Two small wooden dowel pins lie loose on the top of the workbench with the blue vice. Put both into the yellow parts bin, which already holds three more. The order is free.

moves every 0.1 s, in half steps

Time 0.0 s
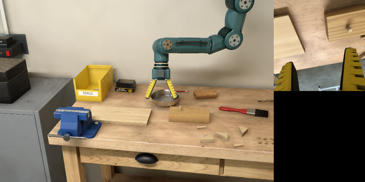C524 R526653580496593464599500489092e603592602

R500500500500500500497
R509500497
R524498491502498501492
R548498481504494499500
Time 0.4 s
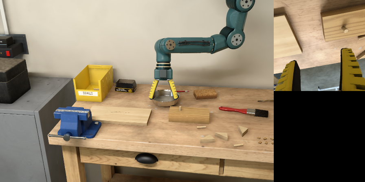C524 R529652579497594465600500490082e605591603

R570496469506492500490
R589498462509490499500
R594500460509490499489
R592504459508490500500
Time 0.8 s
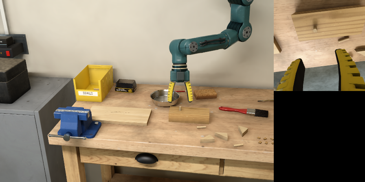C524 R548652570499596472600500498065e616587615

R594512460508490500490
R587524462509490499500
R574538464506490500495
R551544472504492499500
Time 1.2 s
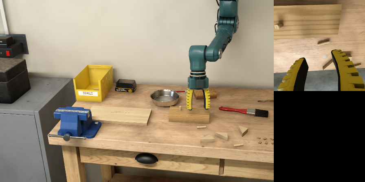C524 R566658563500598479600501505054e608583634

R527538485502496499500
R509524490501498498500
hold
hold
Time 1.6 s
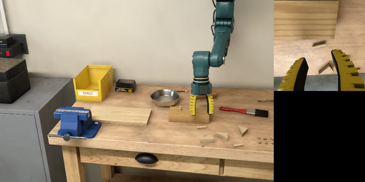C524 R568662561501598479600500507054e604584634

hold
R500504500
R501518498
R502536494
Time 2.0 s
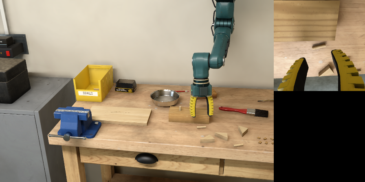C524 R568665561502598479600500507054e604584634

R503550490
R504554493500502500500
R502546494
R502536494
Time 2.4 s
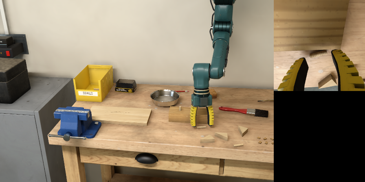C524 R568676559501598480600500506054e602587630

R502524494
R501516498
hold
R501504498500500500490
